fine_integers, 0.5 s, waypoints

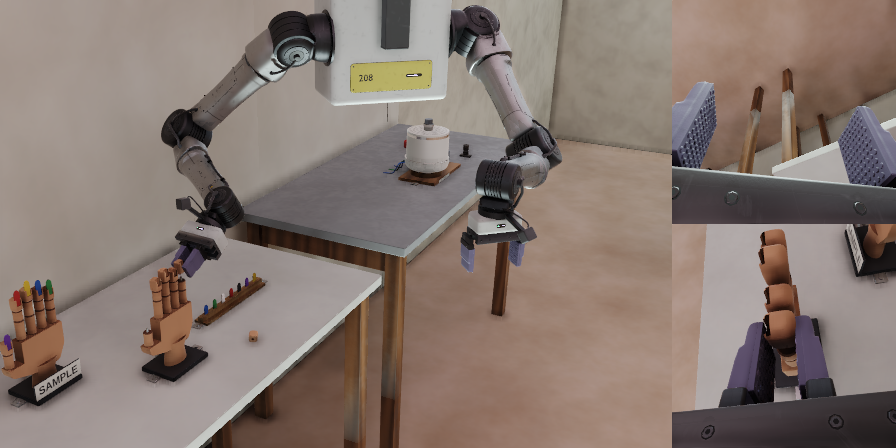R 324 -543 995, 61 -61 -50, -70 -71 2, 19. L 576 53 1051, 0 0 -100, 0 -100 0, 94. Camera 1875 -636 1719, -89 25 -38, 27 96 0
32418,-54309,99509,22496,-9066,12864,1886,57580,5268,105114,31415,0,0,9400

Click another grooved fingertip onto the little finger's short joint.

32301,-54293,98555,22496,-9091,12855,0,57580,5282,105107,31416,30,-1,9400
